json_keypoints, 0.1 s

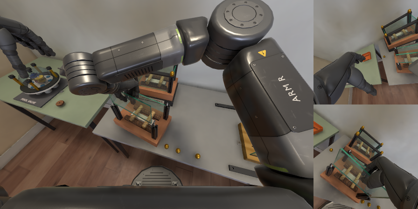R 369 127 315, 3 -1 -100, 93 -36 3, 0, tips 16 38 124, 21 53 126, 4 52 125, -12 48 122, -28 49 109. L 372 359 472, 0 0 -100, -100 0 0, 96, tips 15 12 123, 21 -106 124, 4 -106 125, -13 -107 122, -28 -104 102. Base. Head 0 51. Camera 69 4 650, 62 0 -79, 0 -100 0
{"right": {"points": [365.7, 128.6, 434.6, 359.5, 130.6, 314.3, 378.2, 123.5, 314.9], "thumb": [15.9, 37.9, 123.9], "index": [21.4, 53.5, 125.9], "middle": [4.2, 51.9, 125.1], "ring": [-12.4, 48.4, 121.7], "little": [-27.6, 49.3, 109.4]}, "left": {"points": [372.1, 359.5, 592.1, 313.8, 359.0, 472.3, 429.8, 359.0, 472.0], "thumb": [15.0, 12.0, 123.1], "index": [21.1, -105.7, 124.2], "middle": [4.0, -106.2, 125.3], "ring": [-12.5, -106.9, 121.5], "little": [-28.1, -104.4, 102.2]}, "base": [0.0, 0.0, 0.000], "head": [-0.001, 0.898]}

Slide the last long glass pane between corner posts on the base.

{"right": {"points": [364.0, 128.3, 420.9, 358.7, 128.2, 300.6, 377.8, 121.6, 301.4], "thumb": [16.1, 57.8, 115.9], "index": [20.2, 40.3, 120.6], "middle": [4.3, 50.0, 124.3], "ring": [-12.0, 44.5, 119.4], "little": [-27.1, 49.9, 109.4]}, "left": {"points": [371.9, 359.5, 592.1, 313.7, 359.1, 472.2, 429.7, 359.2, 472.0]}, "base": [-0.1, -0.1, 0.000], "head": [0.000, 0.897]}
